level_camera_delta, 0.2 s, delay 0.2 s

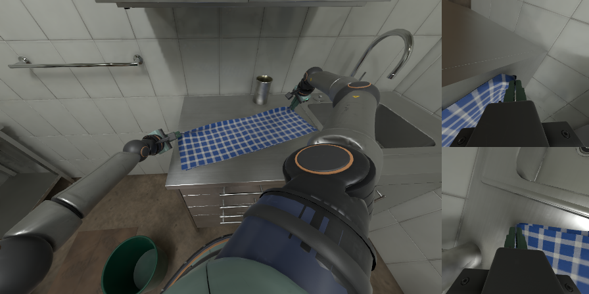R 393 456 705, 9 90 42, 32 38 -87, 3. L -189 443 470, 26 49 83, -45 -70 55, 2. Head -48 48. Camera 1396, 0 74 67, 100 0 0

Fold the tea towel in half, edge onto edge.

R515437455507499505499 L512442460481507509499
